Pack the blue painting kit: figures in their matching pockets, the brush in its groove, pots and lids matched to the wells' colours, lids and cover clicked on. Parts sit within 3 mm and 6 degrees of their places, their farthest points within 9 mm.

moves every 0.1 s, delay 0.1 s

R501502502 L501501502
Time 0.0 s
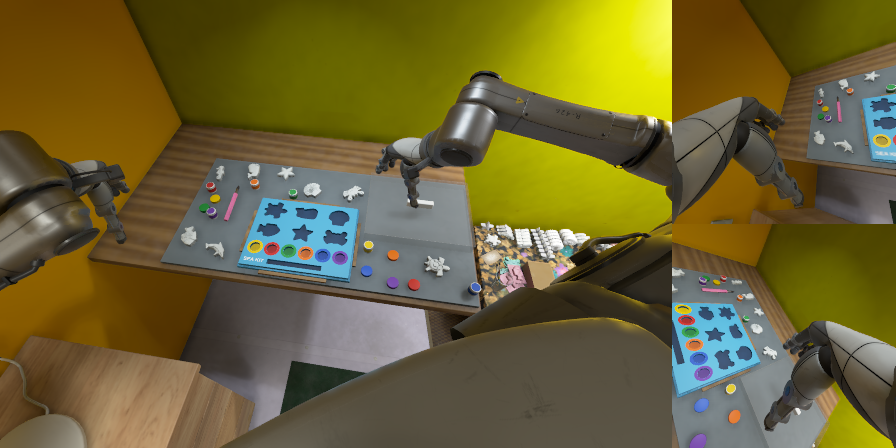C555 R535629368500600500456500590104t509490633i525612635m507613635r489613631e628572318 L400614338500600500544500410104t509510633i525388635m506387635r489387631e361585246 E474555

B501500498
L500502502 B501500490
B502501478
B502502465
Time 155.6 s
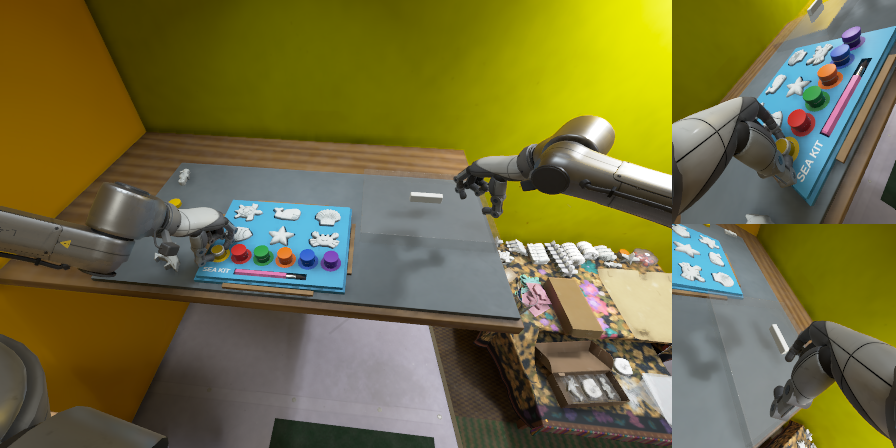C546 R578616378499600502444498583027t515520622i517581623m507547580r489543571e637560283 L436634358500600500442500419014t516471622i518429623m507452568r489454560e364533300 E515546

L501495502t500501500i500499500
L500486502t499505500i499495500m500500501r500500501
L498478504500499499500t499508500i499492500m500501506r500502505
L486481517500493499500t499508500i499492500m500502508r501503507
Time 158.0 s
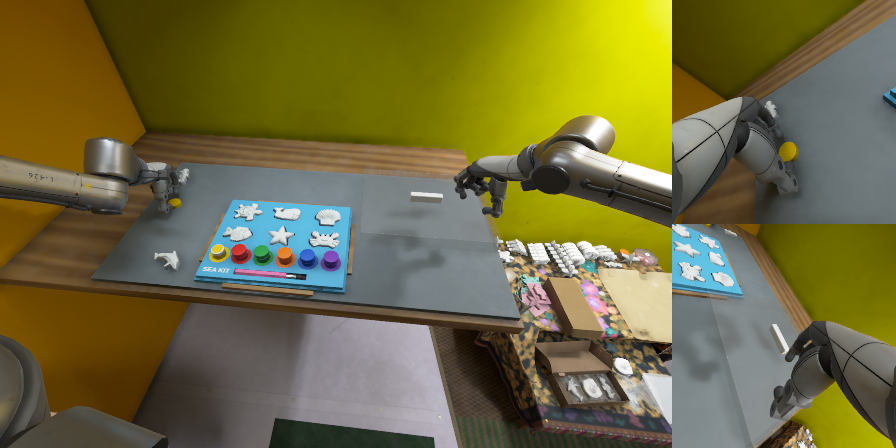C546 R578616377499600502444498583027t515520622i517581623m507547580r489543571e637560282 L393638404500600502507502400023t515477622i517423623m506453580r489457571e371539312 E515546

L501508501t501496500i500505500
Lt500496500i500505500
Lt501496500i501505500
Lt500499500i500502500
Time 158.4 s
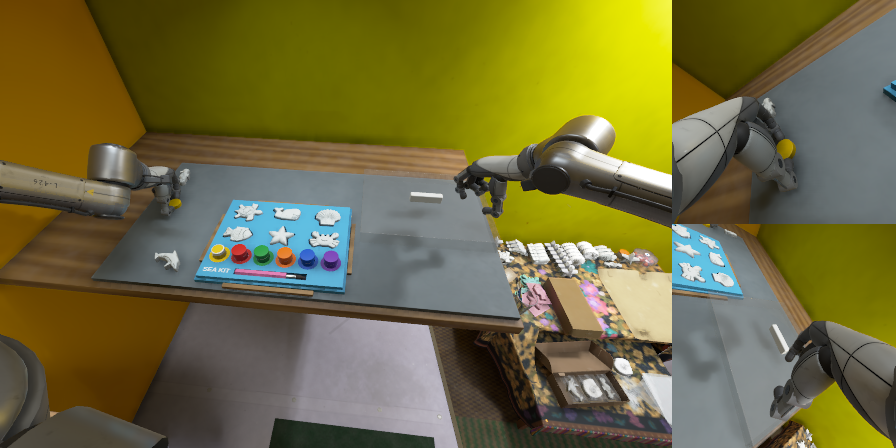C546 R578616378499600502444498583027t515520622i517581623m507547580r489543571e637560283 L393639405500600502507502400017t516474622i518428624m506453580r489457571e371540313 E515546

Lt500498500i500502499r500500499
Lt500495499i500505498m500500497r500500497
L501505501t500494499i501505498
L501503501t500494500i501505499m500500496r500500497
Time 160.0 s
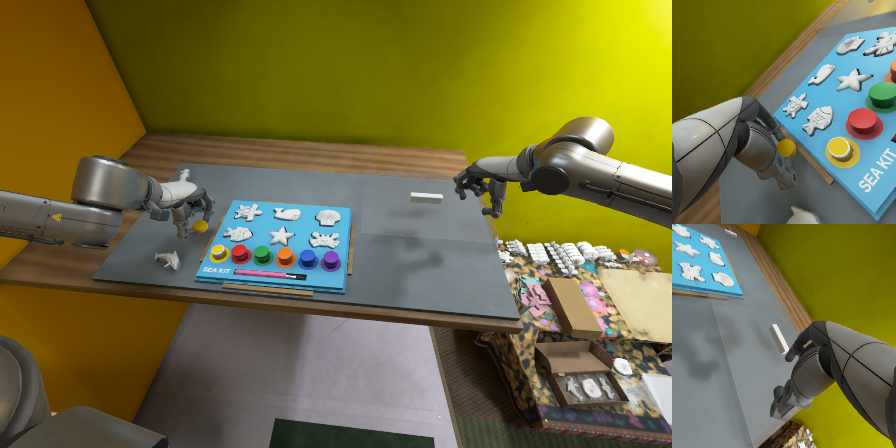C546 R578616378499600502444498583027t515520622i517581623m507547580r489543571e637560283 L427627368500600503454503411016t516473622i518429623m507452569r489455560e363530297 E515546

L529504471499513499500
L520506480499509499500
L511505490
hold
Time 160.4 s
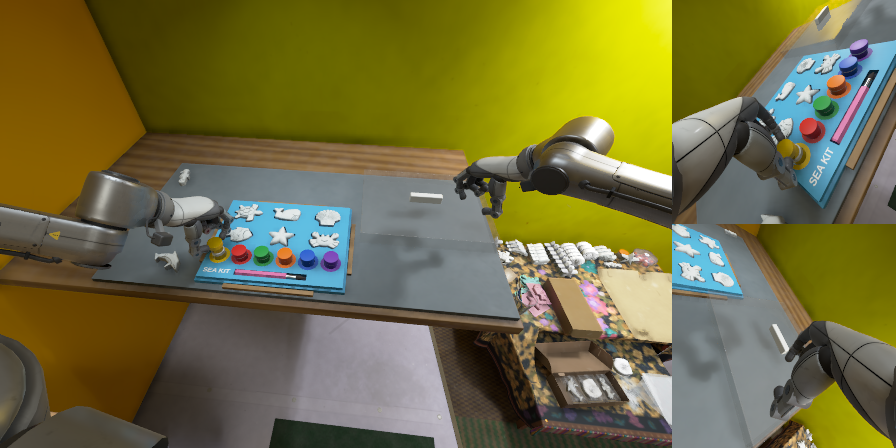C546 R578616378499600502444498583027t515520622i517581623m507547580r489543571e637560283 L436628358501600503442503418016t516473622i518429623m507451568r489453560e363531297 E515546

L501502501
L501502501499501500500
hold
hold
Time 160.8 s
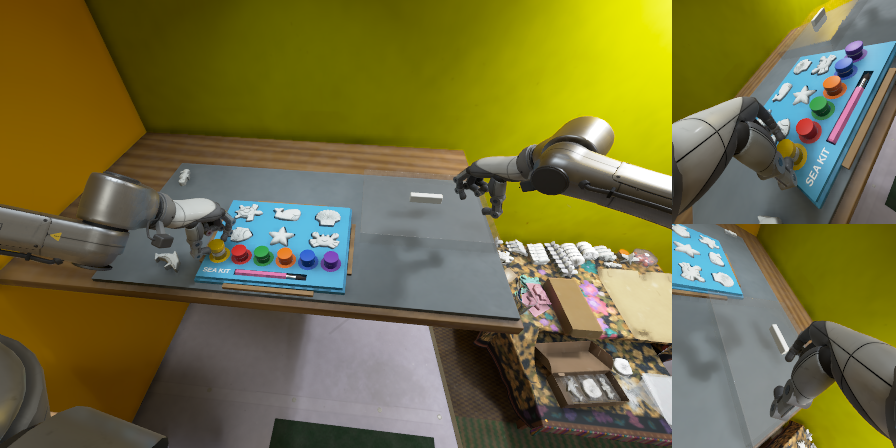C546 R578616378499600502444498583027t515520622i517581623m507547580r489543571e637560283 L436628358501600502442502419016t516473622i518429623m507451568r489453560e363531297 E515546

hold
hold
L500501501
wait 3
L501504501500499500500
L501507501
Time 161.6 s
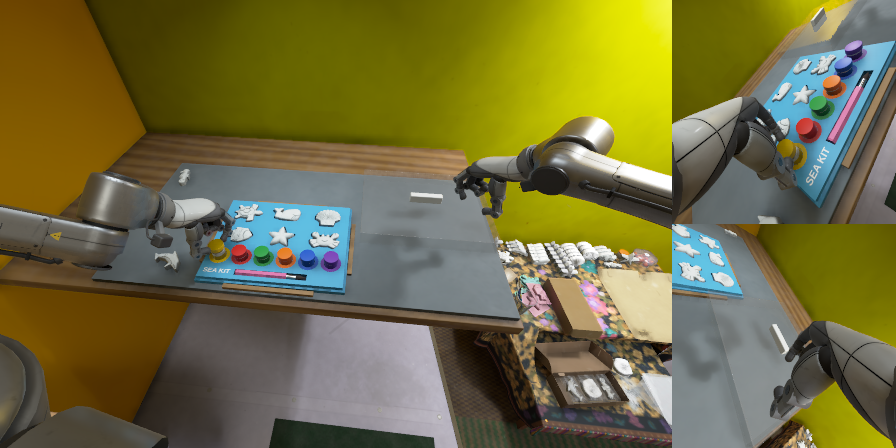C546 R578616378499600502444498583027t515520622i517581623m507547580r489543571e637560283 L436629358501600502442502419016t516473622i518429623m507451568r489453560e363531297 E515546

L501509501
L501508501
L501506501
hold
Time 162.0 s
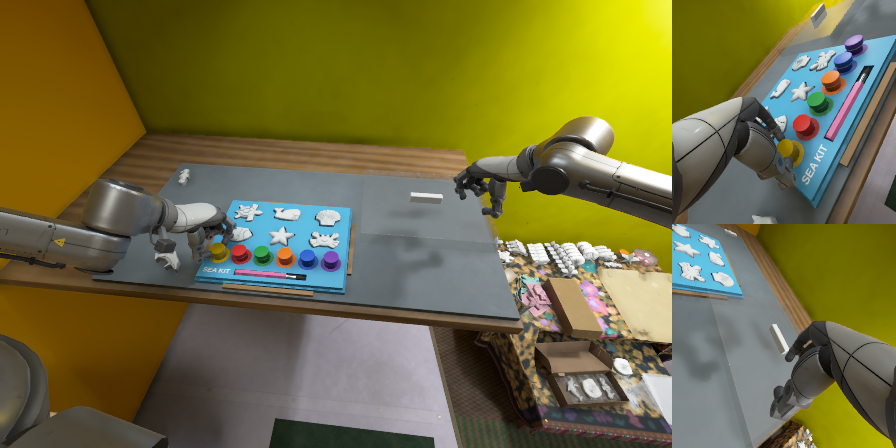C546 R578616378499600502444498583027t515520622i517581623m507547580r489543571e637560283 L436631358501600502442502418016t516473622i518429623m507451568r489453560e363533298 E515546

hold
R496498507500507500500 L501502501t500496499i500504499
R491494512500515500500 Lt500499500i500501500
R485492518500523500500 Lt500501500i500499500
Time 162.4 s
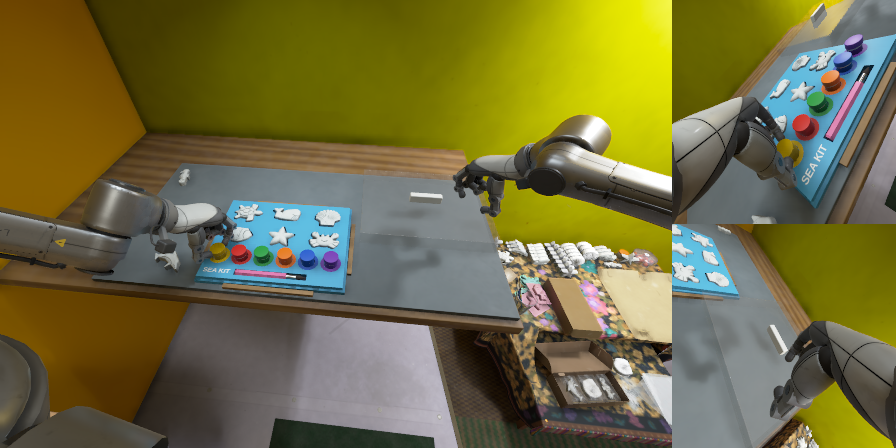C546 R576615380499600502453498588027t515520622i517581623m507547580r489543571e635561285 L436631358501600502442502418017t516473622i518429623m507451568r489453560e363533298 E515546

R481493521500527500500
R479493523500530500500 L501501501t500501500i500499500
R480493523501530500500 L501500501t500501500i500499500
R483495520501526500500 L501498501t500503500i500497500
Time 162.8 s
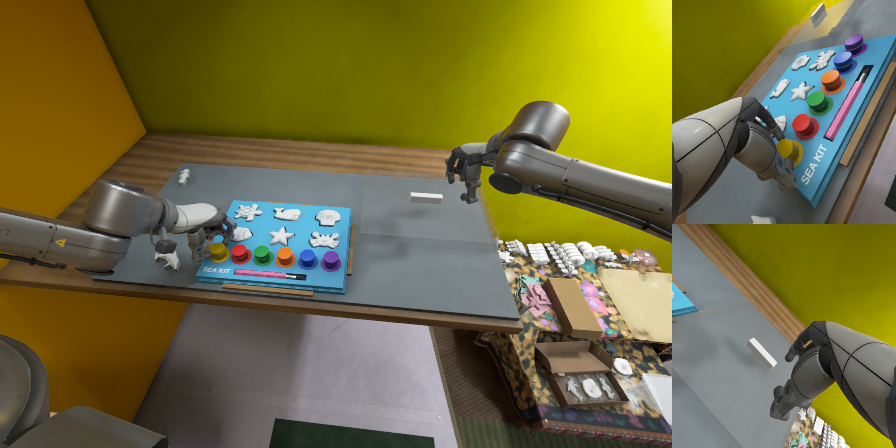C546 R568611388499600502492498600027t515520622i517581623m507547580r489543571e626564294 L436631358501600502442502418019t516474622i518427623m507451568r489453560e363533298 E515546

R487499515501519499500 L501497501t499506500i499493500m500501503r500501503
R493501508500511499500 L501493501499500501500i499493500m500501506r500503506
L502490501t499503500m500500506r500503507
L508488500500502501500m500500507r500502507
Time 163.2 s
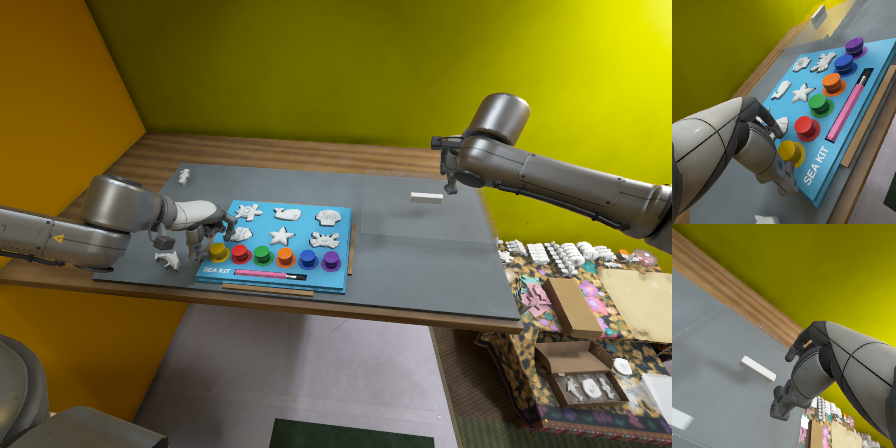C546 R564610392500600502511498599027t515520622i517581623m507547580r489543571e620566299 L437628358501600501442501418028t515480622i517420623m507452573r489456566e363531297 E515546

R502502501 L517487499500504500500t500499500m500500506
L530488499500506500500m500501505r500500503e505493506
R501502502 L541491498499508501500
L549494498499509501500
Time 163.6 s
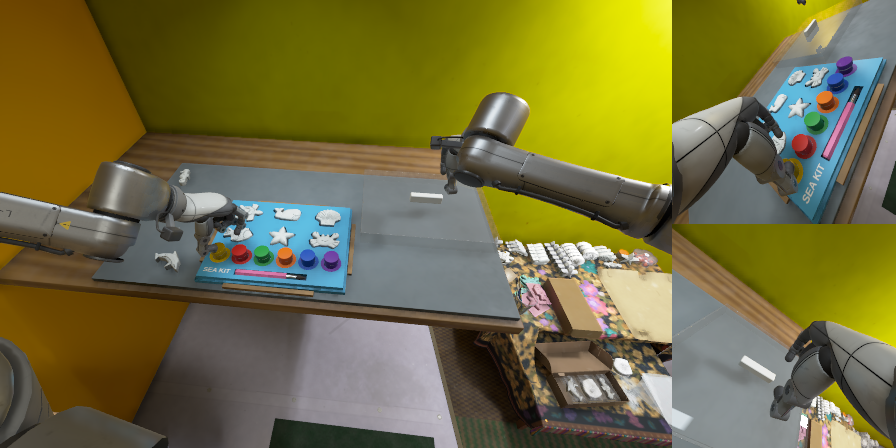C546 R564610392501600502511498599027t515520622i517581623m507547580r489543571e620566299 L448623357501600501436501423027t515479622i517419623m507453580r489456571e366529303 E515546

L552496497500510500500
L552496496500511500500
L552497496500511500500e524498531
L552498496500511500500e529498532
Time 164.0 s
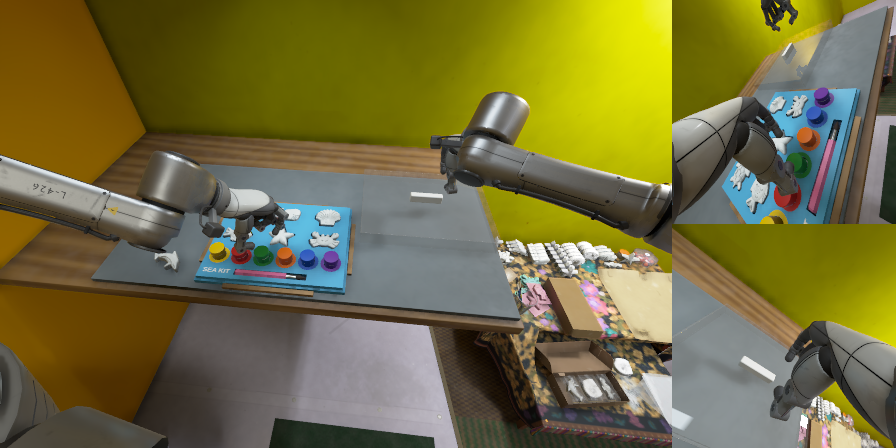C546 R564610392501600502511498599027t515520622i517581623m507547580r489543571e620566299 L469621355500600500425500434027t515479622i517419623m507453580r489456571e377530318 E515546

L552499497500510500500e530500531
L550500497500510500500e529503528
L548502497499509500500e531503527
L539505497500508500500e526504521
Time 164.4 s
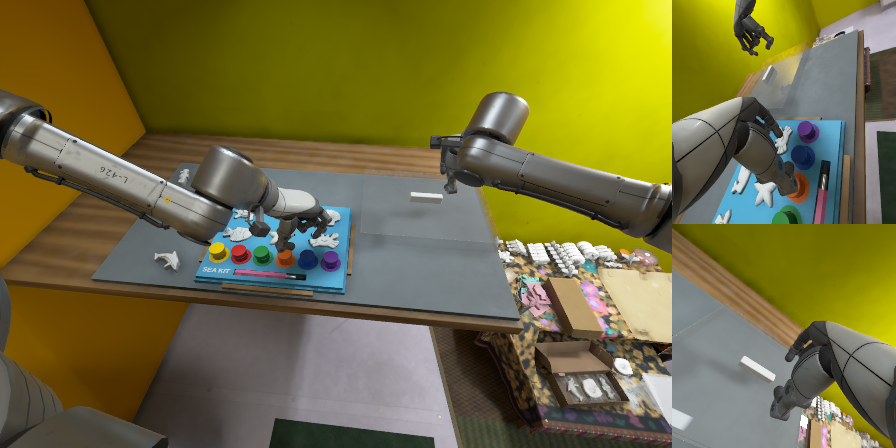C546 R564610392501600502511498599027t515520622i517581623m507547580r489543571e619566299 L490621353500600500416499446027t515479622i517419623m507453580r489456571e392531332 E515546

L529507498500506500500
L516505500
L506502500500501499500
L500501501
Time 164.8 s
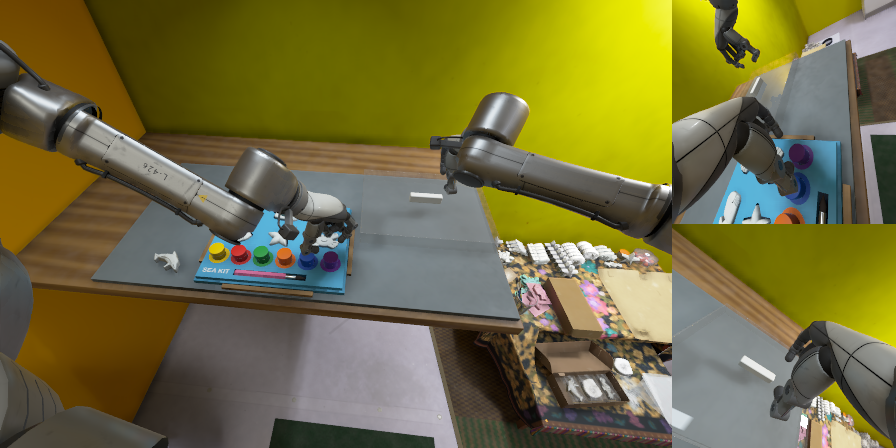C546 R564610392500600502511498599027t515520622i517581623m507547580r489543571e619566299 L497622352500600500413500450027t515479622i517419623m507453580r489456571e398533337 E515546

hold
hold
hold
Rt500500501i500502502m500500501 L501502501
Rt499495507i501509508m499501513
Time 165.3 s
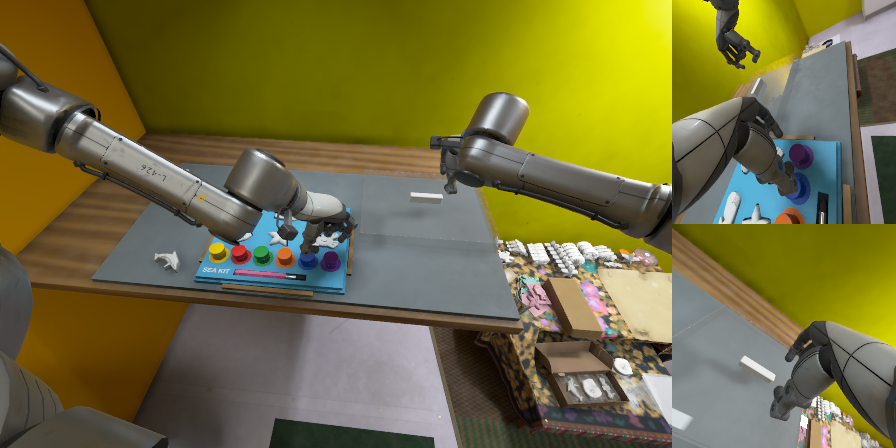C546 R564610392500600502511498599027t515520622i517581624m507547580r489543571e619566299 L497622352500600500413500450027t515479622i517419623m507453580r489456571e397533336 E515546

Rt496484512i504520512m498510534
Rt495475510i504526508m499540549
Rt496477504i507520503m500556540
Ri506510500m502547519
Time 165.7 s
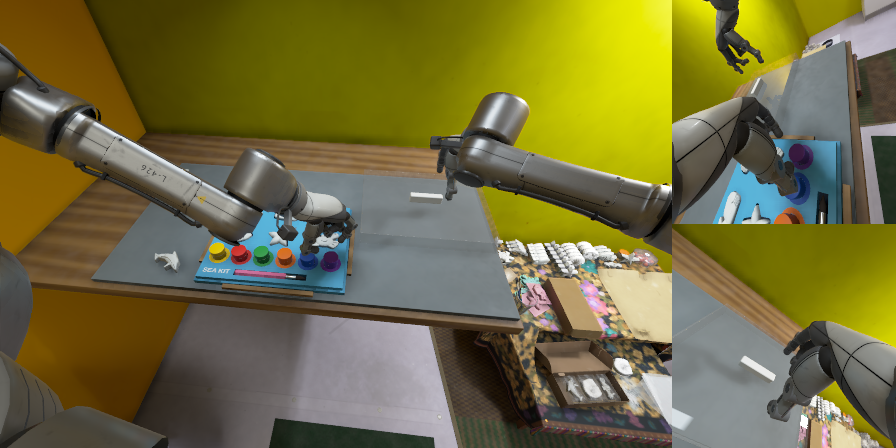C546 R564610392500600502511498599082t510497634i521609635m505581632r489543571e619566299 L497622352500600500413500450027t515479622i517419623m507453580r489456571e397533336 E515546

Ri504503500m501527503
Rt500497499m501515500
hold
hold
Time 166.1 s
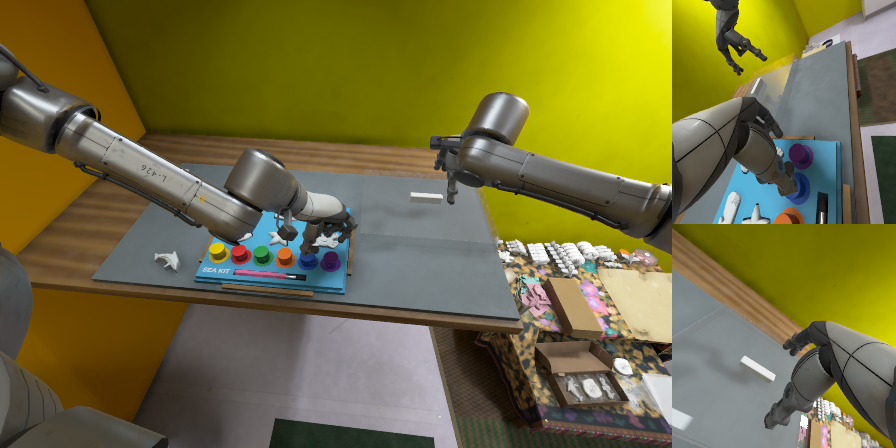C546 R564610392500600502511498599104t509491633i525612635m507612635r489543571e619566299 L497622352500600500413500450027t515479622i517419623m507453580r489456571e397533336 E515546

Rt500499500m500501500 Lt500498501i500496501m500500501
Lt502483504i500477504m500501516r500501507
Lt507454502i502451498m498469549r498492536
Lt512431487i505443488m497412548r494447558
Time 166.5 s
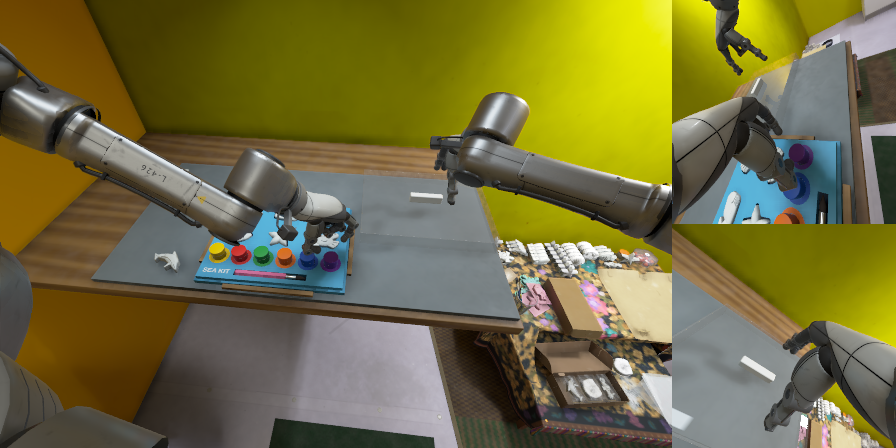C546 R564610392500600502511498599104t509490633i525612635m507613635r489543571e619566299 L497622352500600500413500450022t517462627i516394628m506452602r490458583e397533336 E515546

Lt513436477i511452478m499390515r491399534
Lt509459476i510474483m501418485r491398496
Lt503486489i507489490r498438475
Li501501502m500493494r501483488
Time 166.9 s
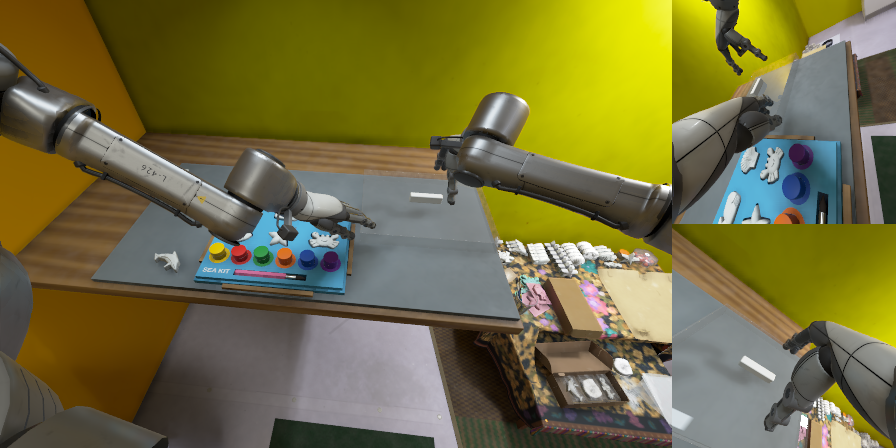C546 R564610392500600502511498599104t509490633i525612635m507613635r489543571e619566299 L497622352500600500413500450039t529399605i528347606m505342617r479349611e397533336 E515546

Lt498508503i494525521m499523514r502504504
Lt496523498i490559532m499574516r503548522
Lt495541486i492588524m501604480r506594503
Lt495543482i496571509m503582451r507595462
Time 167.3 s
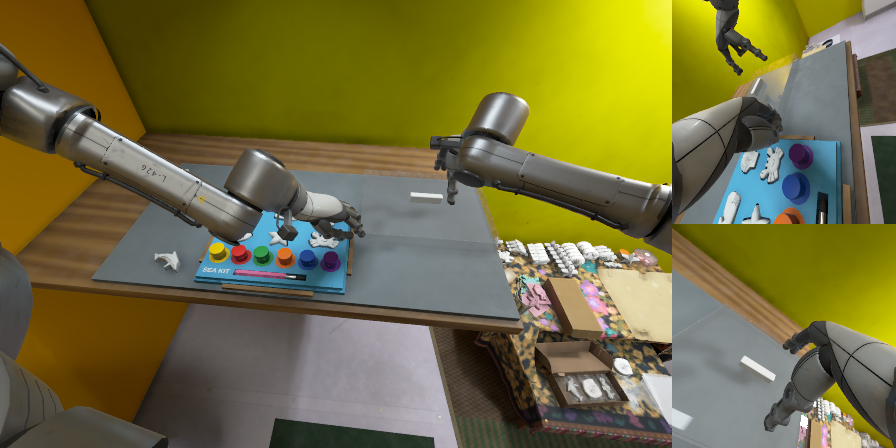C546 R564610392500600502511498599104t509490633i525612635m507613635r489543571e619566299 L497622352500600500413500450000t526420603i518402638m504416631r484398630e397533336 E515546

Li502548496m502537451r506559445
Lt499511490i502520496m501507477
Lt500504496i500507498m500501492r501502488
Lt500502497i500501500r500500494
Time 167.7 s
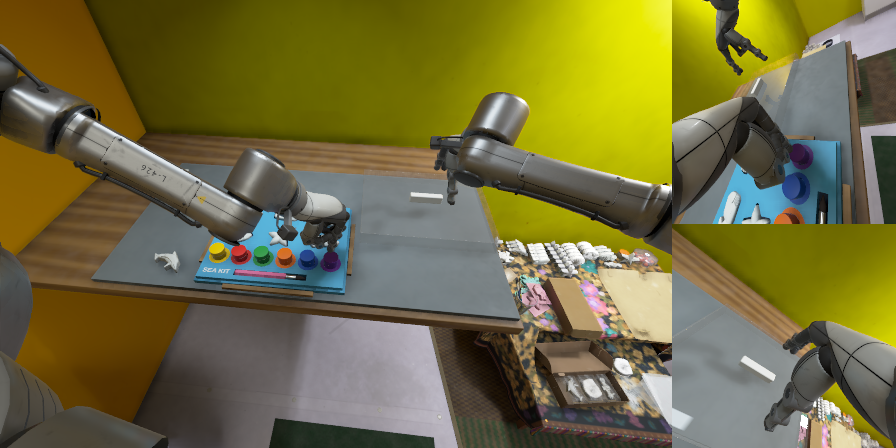C546 R564610392500600502511498599104t509490633i525612635m507613635r489543571e619566299 L497622352500600500413500450000t522452591i519447635m506453582r489457575e397533336 E515546

R500503502t501506501i501497500m500496500 L501504501t500501497i499500500
R499504503t502510501i501494500m500493500 L501509501i500501500
R498506505t502512501i500492500m500490500 L501513501t500500498i500501500
R497507506t502511500i500493499m500490500 L500514501
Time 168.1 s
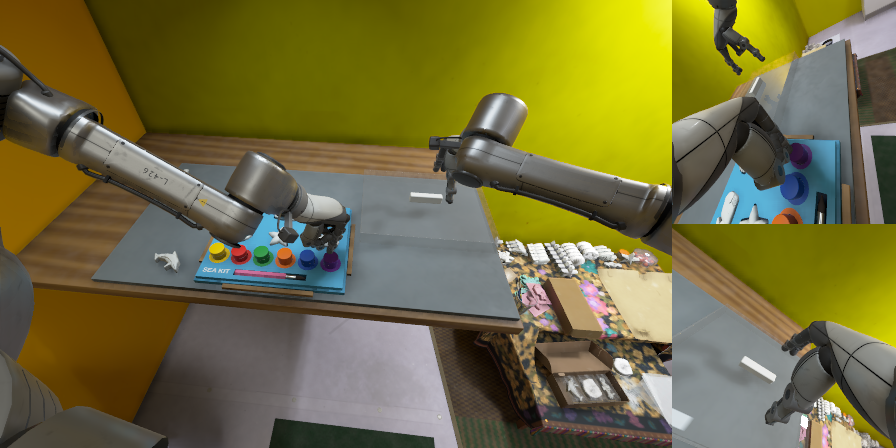C546 R563611392500600502511498599089t510499634i526604636m507606635r489543571e619566300 L497625352500600500413500450000t522452587i519448635m506453580r489457571e398535337 E515546

R496508506t502510500i500493499m500489500 L501514502
R496508506t502510500i500491500m500489500 L502516502
R496509507t502511500i500490500m500489500 L501518501
R496510508t502511500i500489500m500489500 Li499497501
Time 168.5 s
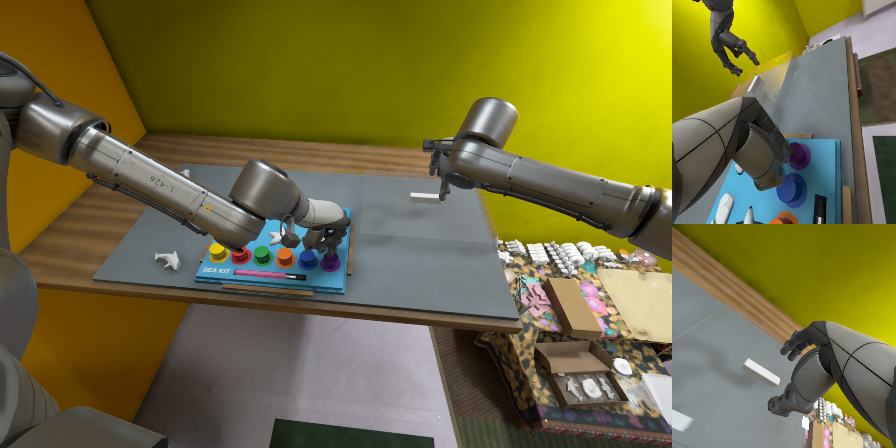C546 R561613395501600502511498599064t512512634i526594636m507592635r489543571e616568302 L498627354501600501413501451000t522453587i520454633m506453580r489457571e398538338 E515546

R496511508t502510500i500489500m500489500 Li499497501
R496510508t501509500i500489500m500489500 Li499496502
R496509508t501508500i500489500m500489500 Li499495502
R496508507t501507500i500495500m500495500e501497500 Li499493502
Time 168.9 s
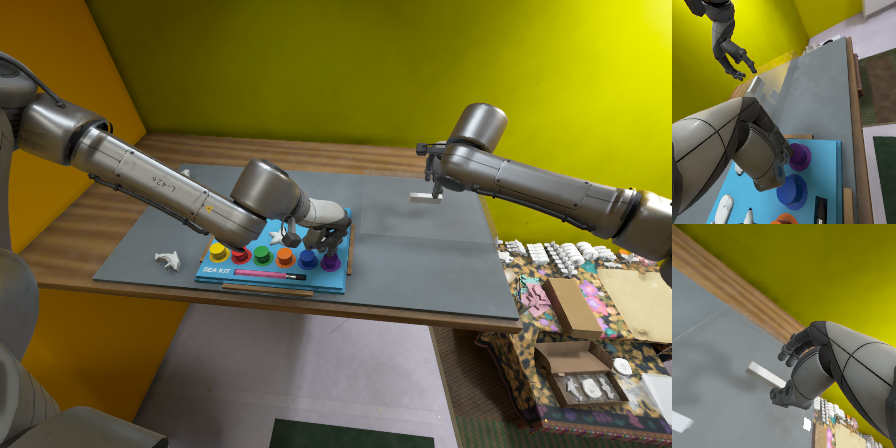C546 R559617397500600502511498599039t514524634i526580636m507578635r489543571e613570304 L498627354501600501413501451000t522453587i520455632m506453580r489457571e398538338 E515546

R497507506t500502500i500495500m500495500 L497516499i498491503
R498507505t500499500i500499500m500499500
R498506504500499500500t500505499i500495499m500496499r500500499 Li498490503
Rt500501500i500498500m500499500r500501500 Li498490503
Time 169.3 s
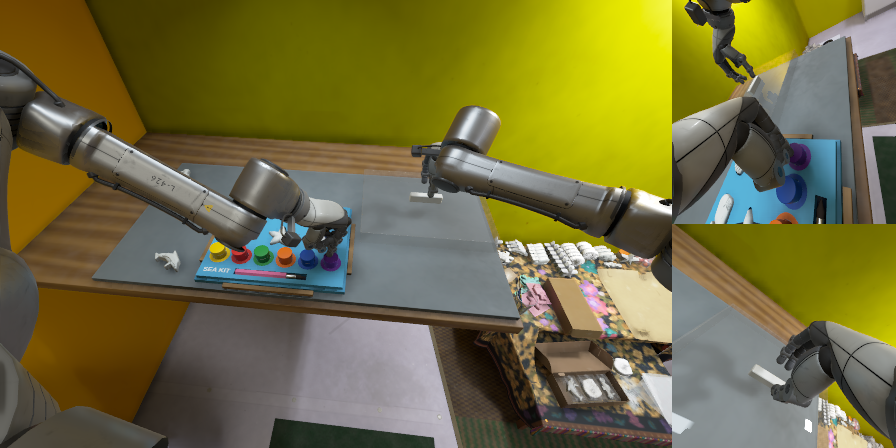C546 R558618398501600502510498599032t515527634i526575635m507574635r489543571e612570305 L498627354501600501413501451000t522454587i520454632m506453580r489457571e398538339 E515546

R501503503t500504499i500498499m500498499r500501500 Li498489504
Rt501512497i499494499m500494498r500500498 Li498488504
Rt500499500i500500501m500501500r500499500 Li498487504
Rt499496501i500501501m500502501 Li498486504
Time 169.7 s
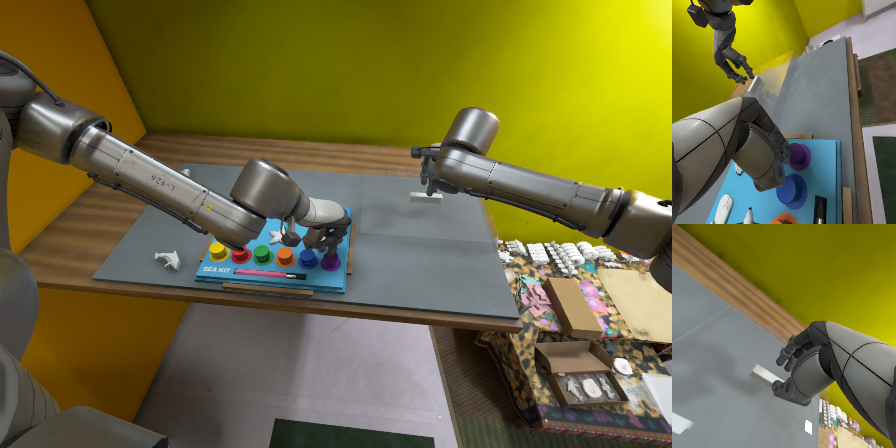C546 R558619399501600502510498599018t516535632i525570635m507570634r489544570e612570305 L498627354501600501413501451000t522453587i520454632m506453580r489457571e398538338 E515546

Li497485505
R500503503 Li497482505
R500503504 Li497482505
Li497481505
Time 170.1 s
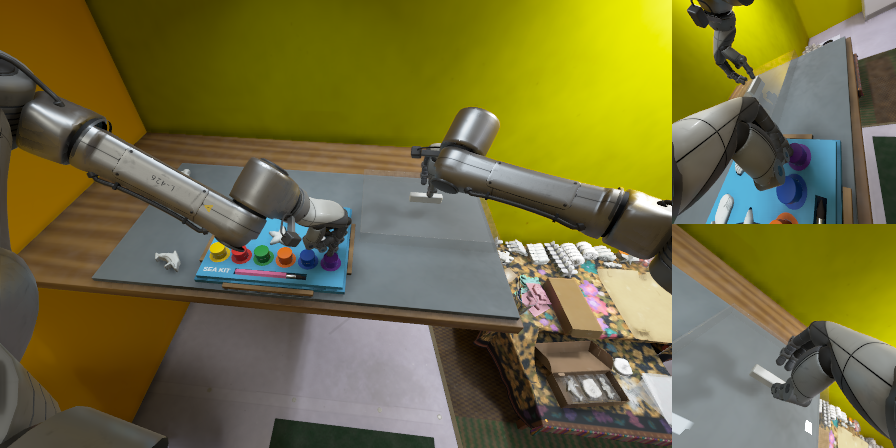C546 R558619399501600502510498599029t515528634i525573636m507573635r489543571e611570305 L498626354501600501413501451000t522453587i519453632m506453580r489457571e398538339 E515546

hold
hold
R501511503t500503500i500496500m500497500 L498506500i497481506
R501519503t501505500i500495500m500495500 L496496500
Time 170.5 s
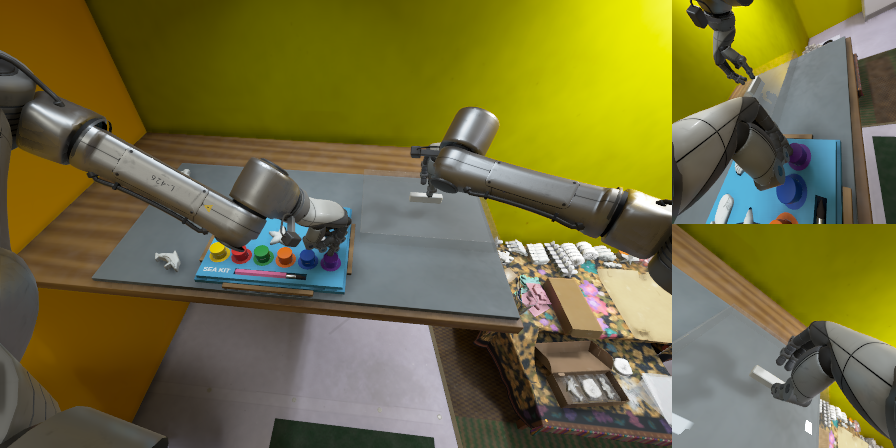C546 R558620399501600502510498599028t515528634i525572636m507573635r489543571e611570305 L498626353501600500413501451000t522452587i519449633m506453580r489457571e398537338 E515546

R500520502i500495500 L485493502i496478505
R500516501t501504500i500494500m500495500 L473495502i498490502
R500513500t500499500i500495500m500495500 L468499502i501506499e471488477
R500510500i500494500m500495500 L474505501i502513498
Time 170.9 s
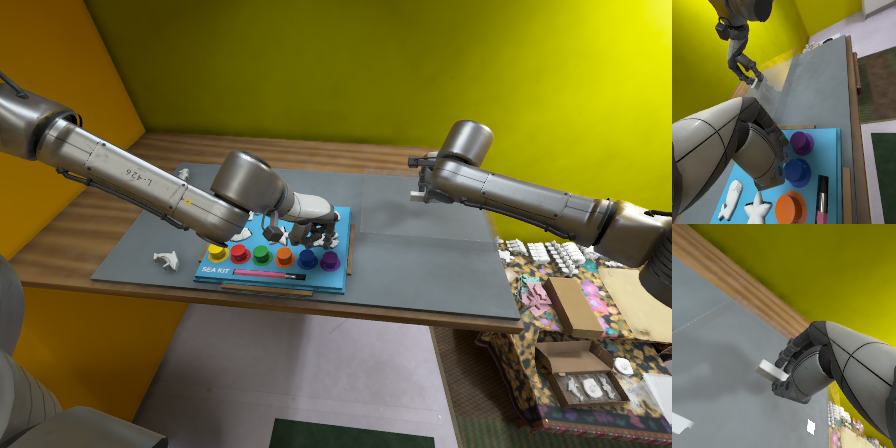C546 R558626398501600502510498599016t516533634i525565636m507566635r489543571e610574303 L488624353500600500413500450000t522452587i516431638m506453580r489457571e390533331 E515546

R501507502i500494500m500495500 L486510502
R502506502t500501500i500498499m500499500 L496513502i501509498
Rt501510498i499496498m500497498r500501499 L501515502i501507498
Rt502521494i498492496m499493496r500501497 L502519502i501507498
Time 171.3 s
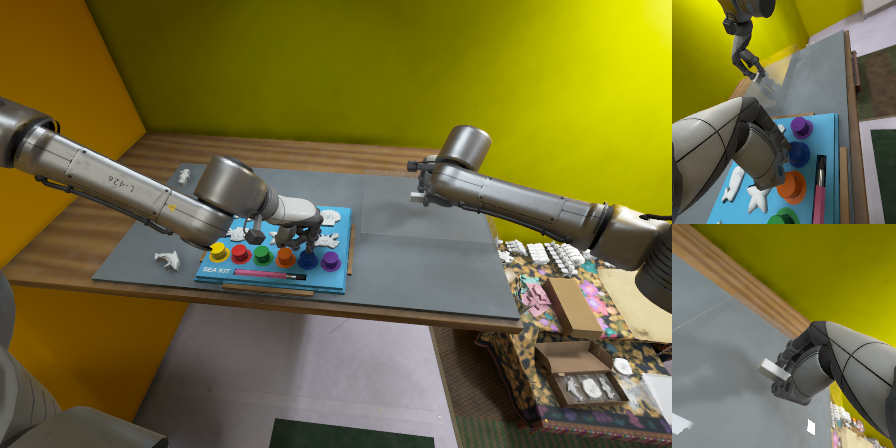C546 R558627399500600502510498599014t515532634i526562635m507563635r489543571e610575304 L485626354501600501413501451000t522452587i518445636m506453580r489457571e388535330 E515546

Rt503528490i497487495m499489494r500500497 L500519501i501505498
Rt502525491i498487495r500500497
Rt502525491i498486495m500488495r500500497 Li500502499
Rt502525491r500500497 Li500501500
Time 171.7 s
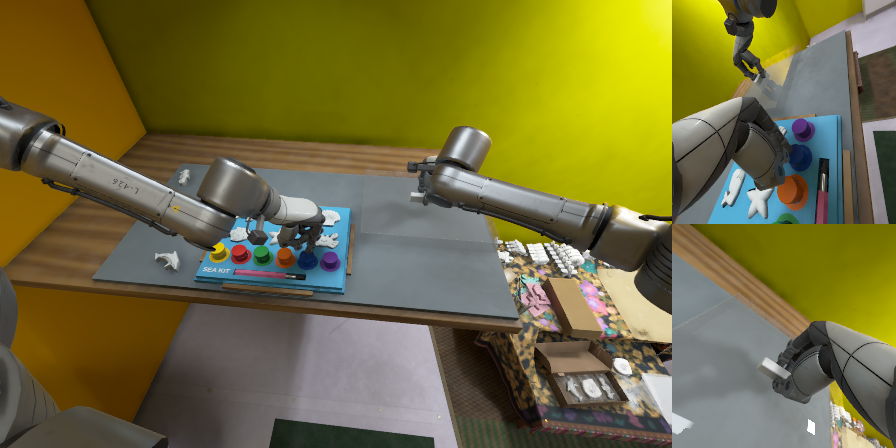C546 R558627399500600502510498599010t516535633i526562635m507562634r489544567e610575304 L486626355502600502413502451000t522452587i519448634m506453580r489457571e388536331 E515546

Rt502525491r500501497 L497517499i500499501
Rt502525490i497486494r500501497 L496507498i500501500
Rt502525490r500501497 L494498499i500502499
Rt502525490r500501497 L484494501
